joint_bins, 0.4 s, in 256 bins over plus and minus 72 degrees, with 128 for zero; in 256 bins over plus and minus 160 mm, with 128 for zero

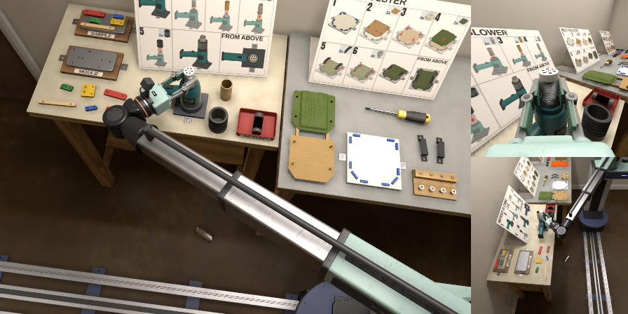R joints 29 78 245 245 89 107 101, 706 -607 952, -70 -71 7, -71 71 0, 28. Torso joints 634. Base. Camera 566 11 1860, -2 -40 -92, -99 -12 7

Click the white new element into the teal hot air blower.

128 128 128 128 128 128 127 154 128 128 128 128
